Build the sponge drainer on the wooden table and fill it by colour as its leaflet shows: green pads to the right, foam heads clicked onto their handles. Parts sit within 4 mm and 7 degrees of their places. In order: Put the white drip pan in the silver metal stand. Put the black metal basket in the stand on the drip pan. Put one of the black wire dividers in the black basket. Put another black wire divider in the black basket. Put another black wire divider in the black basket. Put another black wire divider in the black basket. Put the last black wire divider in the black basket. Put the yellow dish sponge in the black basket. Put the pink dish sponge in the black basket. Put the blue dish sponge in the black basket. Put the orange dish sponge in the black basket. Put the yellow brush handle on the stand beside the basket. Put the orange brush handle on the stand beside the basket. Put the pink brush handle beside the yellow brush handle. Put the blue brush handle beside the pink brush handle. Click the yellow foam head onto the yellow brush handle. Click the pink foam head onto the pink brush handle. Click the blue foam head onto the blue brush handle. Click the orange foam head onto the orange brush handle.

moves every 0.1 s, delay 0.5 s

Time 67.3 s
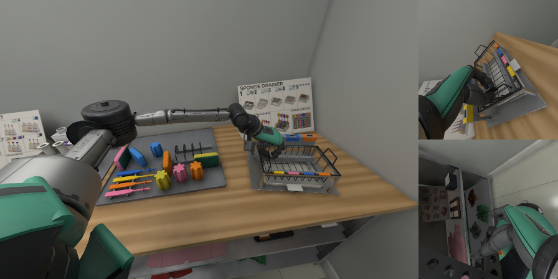C536 R549676200458509590568569525096t515488623i521606624m504606625r487607622l472604602e522580140 L550593348511597521401510508007t514461624i525440627m507437625r490458556l478458551e438538326 E532528

hold
L500498500
L500495500
L500489500
L500484499
L500483499i499499499m499500500e500492500
L500486500i498496500m498499500e501492500
L500492500i497495500
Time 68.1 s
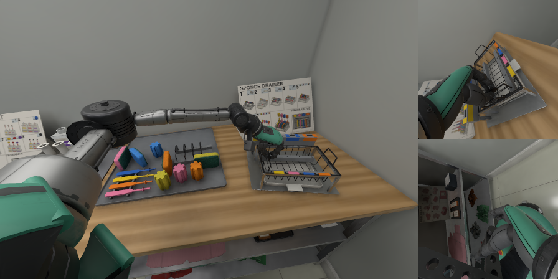C536 R549676200458509590568569525096t515488623i521606624m504606625r487607622l472604602e522580140 L550592349511597521401510508005t514461624i525442627m507439625r490458556l478458551e438538326 E532528

Li498498499
Li498499499
Li499500499m499500500
hold
hold
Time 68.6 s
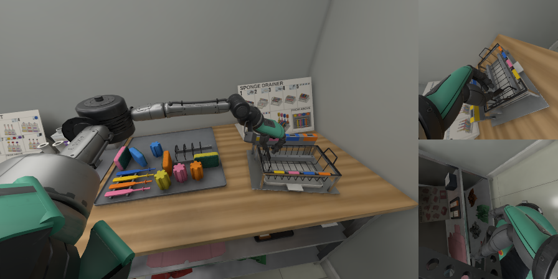C536 R549676200458509590568569525096t515488623i521606624m504606625r487607622l472604602e522579140 L550586348511597521401510508007t514461624i523439627m505438625r490458556l478458551e438534326 E532528

L500488500t501508501i503499500m502499501r500502507l500503506
L499476501
L490467506500499500500m502500500
L478469511500498500500r500500502
L462482520500497500500r500500502l500500502e469496491
L451498526500496500500r500500502e462503488
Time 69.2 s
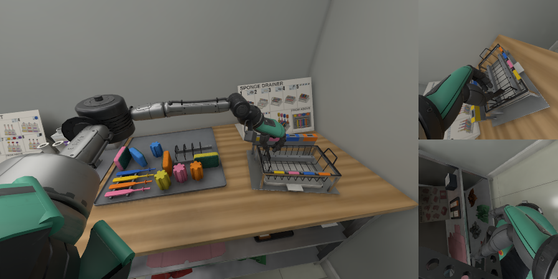C536 R549676200458509590568569525096t515488623i521606624m504606625r487607622l472604602e522580140 L550584348511597521401510508009t514462624i522438626m504438625r490458557l479459552e438534326 E532528

L445508529500496500500r500500502e461507486
L444510529500496500500r500500502l501500501e462510484
L444508529500496501500e466507483
L444508529500495501500
L445509529500495501500
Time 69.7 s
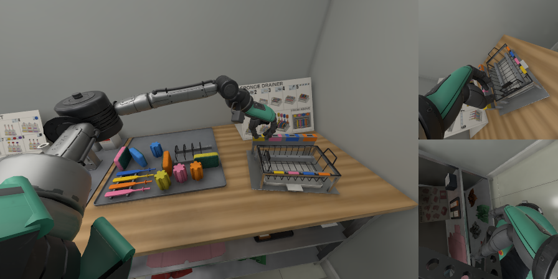C536 R549676200458509590568569525096t515488623i521606624m504606625r487607622l472604602e522580140 L536574356511597522401510504016t515468625i524437626m506438625r490460564l478461558e427532323 E532528

L444510529500496500500
L445511529500496500500
L447515528500496501500
L457526523500496501500
L469534517500497501500
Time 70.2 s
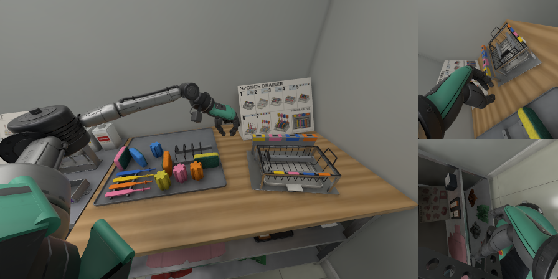C536 R550676200458509590568569525096t515488623i521606624m504606625r487607622l472604602e522580140 L508579371509597523401510496016t515468625i524437626m506438625r490460566l479461559e410536314 E532528

L483534509500498500500
L494526504501499500500
L499515500
hold
hold
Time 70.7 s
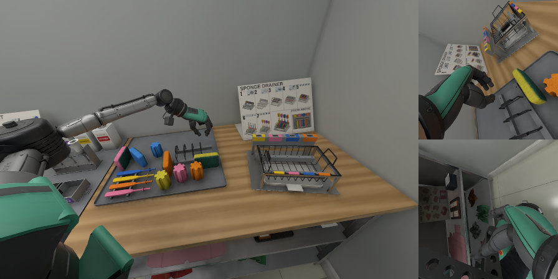C536 R550676200458509590568569525096t515488623i521606624m504606625r487607622l472604602e522580140 L485589383507597523401509490016t515468625i524437626m506438625r490460566l479461559e403540308 E532528

hold
hold
L501509500500499500500
L501518500
L501520500
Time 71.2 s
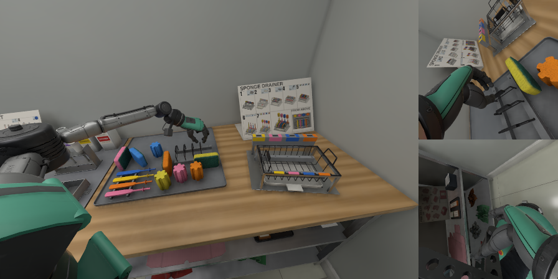C536 R550676200458509590568569525096t515488623i521606624m504606625r487607622l472604602e522580140 L483596384507597524401510489016t515468625i524437626m506438625r490460566l479461559e403541308 E532528

L500514500
L500507500
hold
hold
hold
Lt500494500i500506500m500505500
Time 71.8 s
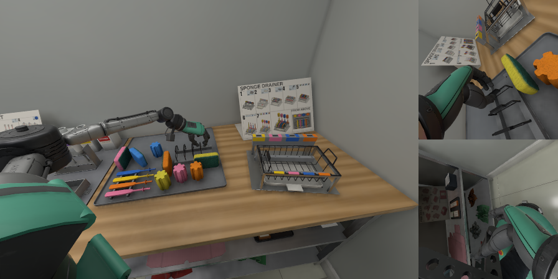C536 R550676200458509590568569525096t515488623i521606624m504606625r487607622l472604602e522580140 L483603384507597524401510488016t515468625i524437626m506438625r490460566l479461559e404542309 E532528

hold
Lt500494500i499506500m500505500
Lt500494500i499506500m500505500
Lt500495500i500506500m500505500
Lt500498499m500501499
Lt502481493i498509496m499508496r500500499l500500499
